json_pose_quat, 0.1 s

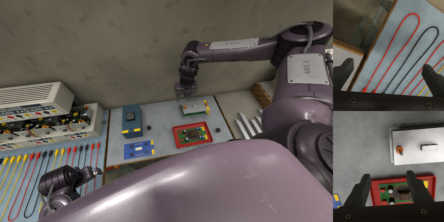R 476 -288 189, 0 0 -100, -23 -97 0, 57. L 278 289 132, 10 16 -98, -18 97 13, 110. Base. Camera 117 -29 748, 49 -21 -85, -39 -92 0
{"right": {"position": [0.476, -0.288, 0.189], "rotation": [0.001, -0.993, 0.116, -0.002], "gripper": 0.057}, "left": {"position": [0.278, 0.289, 0.132], "rotation": [0.059, -0.087, 0.992, 0.073], "gripper": 0.110}, "base": [0.000, 0.000, 0.000]}

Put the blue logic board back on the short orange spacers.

{"right": {"position": [0.459, -0.240, 0.187], "rotation": [-0.001, -0.993, 0.116, 0.000]}, "left": {"rotation": [0.058, -0.087, 0.992, 0.073]}}
